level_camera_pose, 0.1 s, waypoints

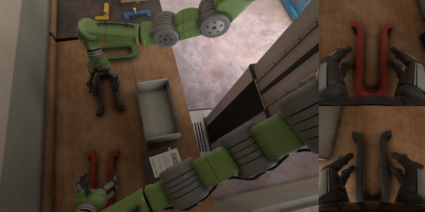R -218 764 389, 17 77 -62, -97 0 -26, 87, tips 18 -51 147, 18 52 146, -18 53 146, -18 -53 147. L -199 766 6, -3 82 57, 100 0 6, 87, tips 18 50 146, 18 -53 147, -18 -53 147, -18 53 147. Base. Camera 803, 3 93 38, 100 -3 0
R446691347517577438403500474087t500500500i500500500m500500500r500500500 L450691251497582557600500506087t500500500i500500500m500500500r500500500 B500500500

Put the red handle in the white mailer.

R446693346517577438404500473078t500501500i500493500m500496500r500507500 L450693252496582557600500506079t500499500i500507500m500505499r500496500
